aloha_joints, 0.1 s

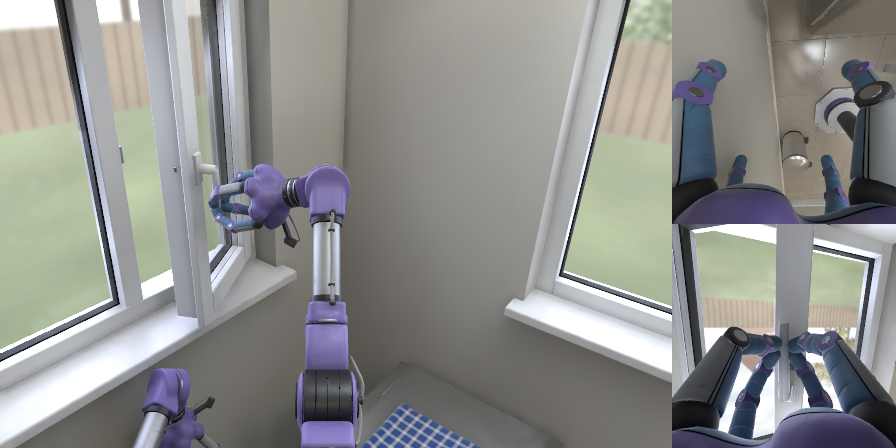R joints 100 2 36 93 -106 -53, 815 -51 1589, 42 85 -32, -56 52 65, 13, tips 0 -17 174, 16 5 175, 6 16 174, -12 -8 172. L joints 47 -16 55 122 130 -128, 714 86 892, 0 0 -100, 0 -100 0, 195, tips 0 110 179, 110 0 179, 0 -110 179, -110 0 179. Camera -276 -225 2080, 89 -7 -44, -6 -100 3
[0.826, -0.278, 0.965, 2.128, 2.271, -2.230, 1.00, 0.000, 0.110, 0.179, 0.110, 0.000, 0.179, 0.000, -0.110, 0.179, -0.110, 0.000, 0.179, 1.741, 0.028, 0.626, 1.624, -1.848, -0.921, 0.07, 0.000, -0.017, 0.174, 0.016, 0.005, 0.175, 0.006, 0.016, 0.174, -0.012, -0.008, 0.172]

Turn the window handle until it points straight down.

[0.826, -0.278, 0.965, 2.128, 2.271, -2.230, 1.00, 0.000, 0.110, 0.179, 0.110, 0.000, 0.179, 0.000, -0.110, 0.179, -0.110, 0.000, 0.179, 1.746, 0.030, 0.616, 1.631, -1.850, -0.938, 0.32, 0.000, -0.042, 0.178, 0.043, 0.001, 0.179, 0.002, 0.045, 0.179, -0.045, 0.000, 0.179]
